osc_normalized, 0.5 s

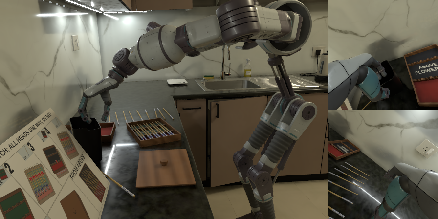R 677 -332 1066, 0 0 -100, 100 0 0, 119, tips 21 -14 152, 30 130 154, 6 130 154. L 908 282 962, 9 3 -100, -96 -25 -10, 40, tips 22 -27 153, 33 -88 154, 9 -88 154. Base. Camera 814 1361 1284, -16 -95 -28, -98 18 -4

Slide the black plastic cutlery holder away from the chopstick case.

[0.000, 0.000, 0.000, 0.000, 0.000, 0.000, -1.00, 0.000, 0.000, 0.000, 0.000, 0.000, 0.000, 0.000, 0.000, 0.000, 0.015, 0.005, -0.169, 0.000, 0.000, 0.000, 0.32, 0.000, 0.000, 0.000, 0.000, 0.000, 0.000, 0.000, 0.000, 0.000, 0.000, 0.000, 0.000]
